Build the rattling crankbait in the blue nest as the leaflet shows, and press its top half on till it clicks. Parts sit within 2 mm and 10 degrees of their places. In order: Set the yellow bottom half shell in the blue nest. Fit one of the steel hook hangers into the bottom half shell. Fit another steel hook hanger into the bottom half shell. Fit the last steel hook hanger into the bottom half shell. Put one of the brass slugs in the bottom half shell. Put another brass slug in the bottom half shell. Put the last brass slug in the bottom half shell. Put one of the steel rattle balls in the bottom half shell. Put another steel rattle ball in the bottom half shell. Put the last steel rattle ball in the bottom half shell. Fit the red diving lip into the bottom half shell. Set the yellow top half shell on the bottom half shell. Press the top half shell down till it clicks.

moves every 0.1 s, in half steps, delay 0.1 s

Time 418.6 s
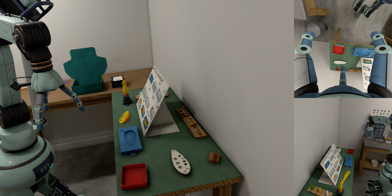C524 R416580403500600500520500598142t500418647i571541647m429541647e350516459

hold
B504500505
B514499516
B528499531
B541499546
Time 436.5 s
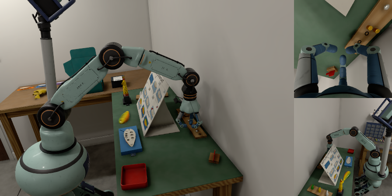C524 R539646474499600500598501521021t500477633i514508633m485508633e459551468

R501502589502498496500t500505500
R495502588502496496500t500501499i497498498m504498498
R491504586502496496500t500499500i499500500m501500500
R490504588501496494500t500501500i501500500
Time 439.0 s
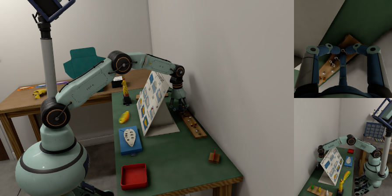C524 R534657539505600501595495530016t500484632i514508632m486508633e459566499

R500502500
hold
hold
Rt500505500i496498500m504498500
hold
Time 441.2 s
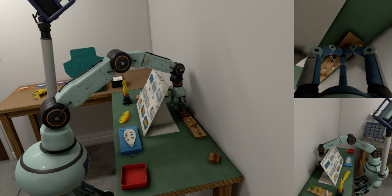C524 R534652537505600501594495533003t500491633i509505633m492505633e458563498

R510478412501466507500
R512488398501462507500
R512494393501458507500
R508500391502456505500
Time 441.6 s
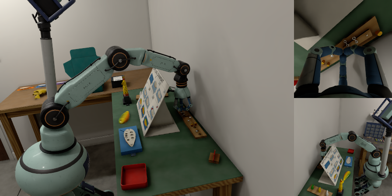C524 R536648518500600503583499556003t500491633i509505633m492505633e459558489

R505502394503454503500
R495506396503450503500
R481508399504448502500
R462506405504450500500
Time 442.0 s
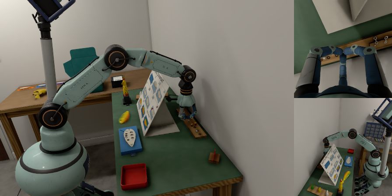C524 R536649495496600504557499582003t500491633i509505633m492505633e460555477

R445504413503454497500
R431500424502460496500
R419494436499468497500
R409490445499472497500
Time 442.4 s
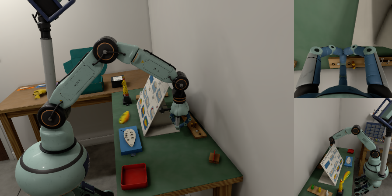C524 R523650476497600506528495596003t500491633i509505633m492505633e453544468

R404488456499476497500
R401488470499480497500
R398488486499484497500
R396486501498486499500
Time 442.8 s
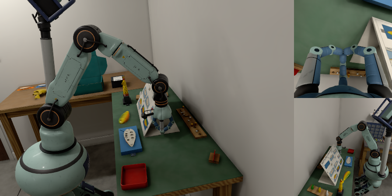C524 R502647467499600505511495599003t500491633i509505633m492505633e438530464

R396488511498488499500
R401494529498486499500
R408498546496480500500
R420506560496476500500
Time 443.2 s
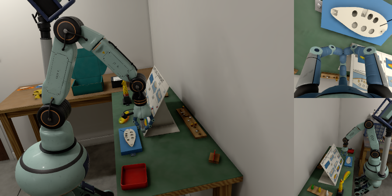C524 R479645472501600504500496600003t500491633i509505633m492505633e421521465

R427512572497476501500
R435520574497476501500
R444526569497478501500
R466530546499486502500i496497496
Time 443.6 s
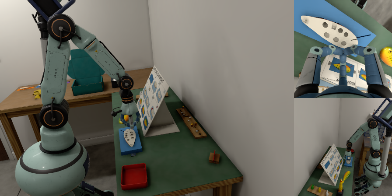C524 R463649486501600500481500598003t500491633i509505633m492505633e413518468

R485530522501494503500
R497518507
hold
R498500499500498500500
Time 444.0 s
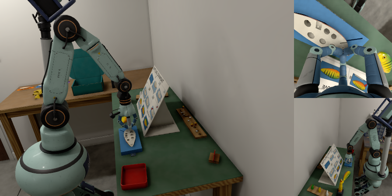C524 R460654491500600500477500597003t500491633i509505632m492505633e416519471

hold
R500500500500500500500
hold
hold
R501504498
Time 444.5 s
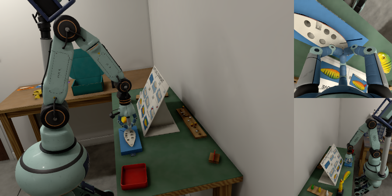C524 R460654491500600500476500597003t500491633i509505632m492505633e416519471

R501506498
R500508500
R500508500
R500506500
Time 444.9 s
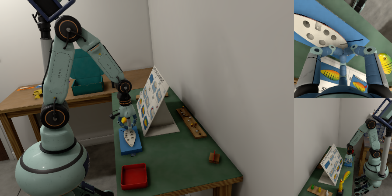C524 R460655491500600500476500597003t500491633i509505632m492505633e417520471

R500504500
hold
R500502500
hold
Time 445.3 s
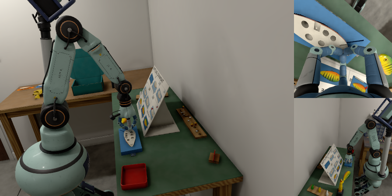C524 R460656491500600500476500597003t500491633i509505632m492505633e418520472

hold
hold
hold
Rt500501499i498499499m502498498
Rt500501500i499500500m501500500
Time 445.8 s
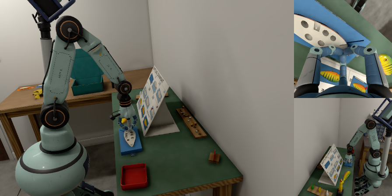C524 R460656491500600500476500597003t500491633i509504632m492505633e418520472

Rt500498500i502501500m498501500
Rt500495500i504502500m496502500
R500500500i504502500m496502500
Ri502501500
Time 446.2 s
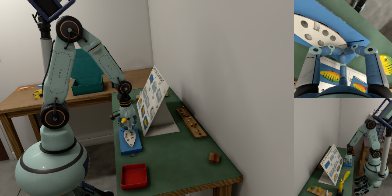C524 R460656491500600500476500597008t500488633i511506632m490506632e418520472

Ri501501500m498501500
hold
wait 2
R500492500t500498500i501501500m498501500
R501482498
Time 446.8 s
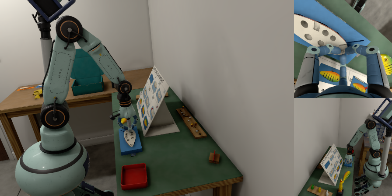C524 R460656491500600500476500597013t500486633i513507632m488507633e418520472

R507472490
R517464477
R535464452503500499500
R553472432
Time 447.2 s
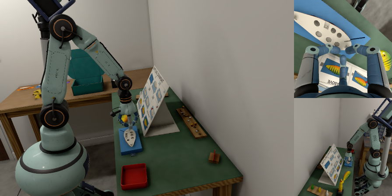C524 R463649487500600501476499597016t500484633i514508632m486508633e413518469

R563478421503500499500
R569482422504500500500
R580488431504498500500
R589494451503494499500
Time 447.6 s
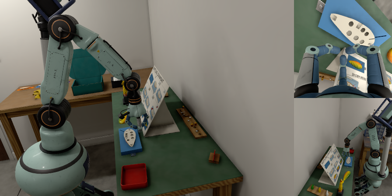C524 R477644471500600505476496597016t500484633i514508632m486508633e416519466

R596502478501490498500
R603506501500486500500
R605508520500482500500
R602510532503482499500
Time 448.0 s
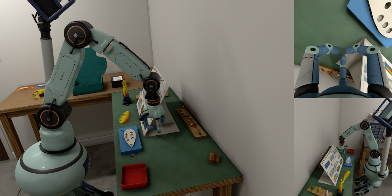C524 R499644467499600506467494594016t500484633i514508632m486508633e431526464

R598510541503482499500
R594508550503482499500
R582504560501482498500
R572502573500484496500
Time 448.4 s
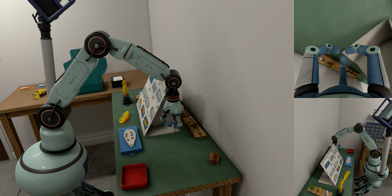C524 R520646477497600507454493589016t500484633i514508632m486508633e447537467

R557500588498486495500
R543498597497486492500
R533498601497488492500
R525498604498488490500
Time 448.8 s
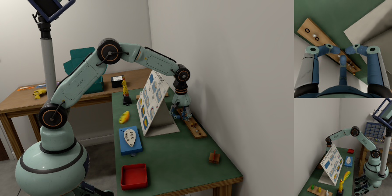C524 R532646497501600505444496583016t500484633i514508632m486508633e454547475

R518500605498490490500
R511504606498492490500
R504510601497492492500
R500514590497492492500
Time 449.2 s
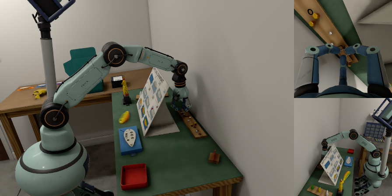C524 R535646520507600502438502579016t500484633i514508632m486508633e456553486

R501522560
R500526529502498496500
R500516509
R500504500
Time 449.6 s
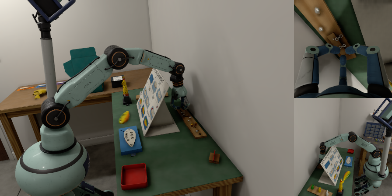C524 R536651531510599502436505577016t500484633i514508632m486508633e457558494

hold
hold
hold
R500510500
R498520499500502500500
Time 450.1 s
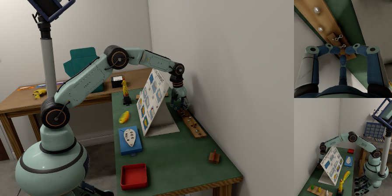C524 R536651531510599502436505577016t500484633i514508632m486508633e457558494

R498526499
R498526499
R500522500
R500514500
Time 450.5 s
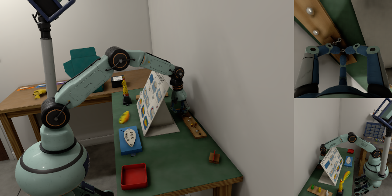C524 R535657531510599502436505577016t500484633i514508632m486508633e458560494

R500506500
hold
hold
hold
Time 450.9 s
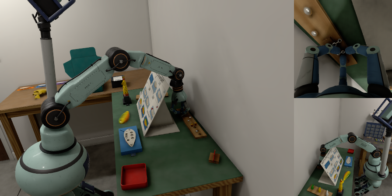C524 R535658531510599502436505577016t500484632i514508632m486508632e458560494

Rt500505500i496498500m504497500
hold
Rt500505500
Rt500504500i496498500m504498500
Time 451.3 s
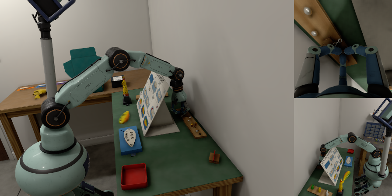C524 R535658531510599502436505577009t500488632i511506632m489506632e458560494

Rt500504500i496498500m504498500
Rt500504500i496498500m504498500
R500502500t500499500i499500500m501500500
Rt500501498i497498497m503498497
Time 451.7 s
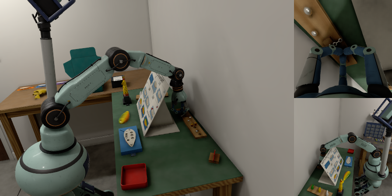C524 R535658531510599502436505577003t500491633i508505634m491505633e458560494

Rt500502497i495497495m505498496
Rt500503498m504498497
hold
hold
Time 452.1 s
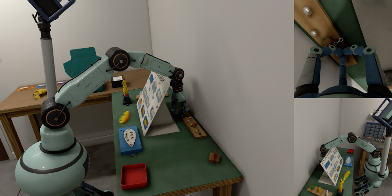C524 R535658531510599502436505577003t500491632i508505633m491505632e458560494

hold
hold
hold
R500500500
R500496500
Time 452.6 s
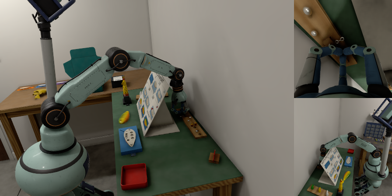C524 R535658531510599502436505577003t500491632i508505633m491505632e458560494

R500492500
R500486500
R501482498500502500500
R501472489500504500500
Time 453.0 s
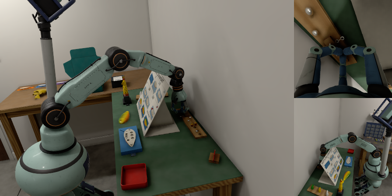C524 R535656531510599502436505577003t500491632i508505633m491505632e458559494

R500464476501508503500
R497466444501518507500
R497472415502528510500
R495482401504532511500
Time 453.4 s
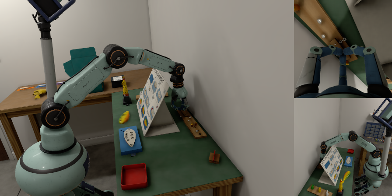C524 R535649524508600502443503582003t500491632i508505633m491505632e456555490

R492488397504534511500
R487492395502536510500
R479496398500534509500
R469498400500536509500
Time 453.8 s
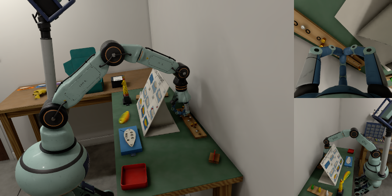C524 R533646502501600504466497594003t500491632i508505633m491505632e456549479

R461500403501536507500
R451502411499534506500
R438504419497536505500
R424504430497536503500
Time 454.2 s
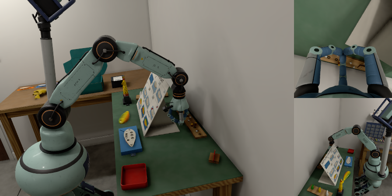C524 R524646481497600505492495600003t500491632i508505633m491505632e451542470

R416504439497538501500
R408502451496540500500
R404502460496540500500
R401502470496542500500
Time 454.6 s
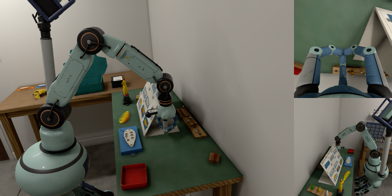C524 R506647467498600504522497598003t500491632i508505633m491505632e440531464

R399502476496544500500
R398504477497544501500
R398504477497544501500
R404510480497544501500
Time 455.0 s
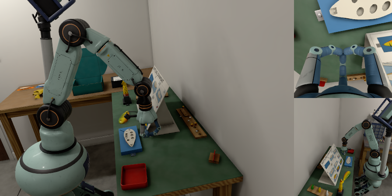C524 R484648460500600502553498585003t500491632i508505633m491505632e425523463

R414516485497538501500
R445524490497524501500
R476526495499512502500
R495518497
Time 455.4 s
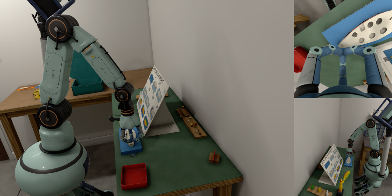C524 R466652457501600500574499568003t500491632i508505633m491505632e416519463

R500506500
hold
hold
hold
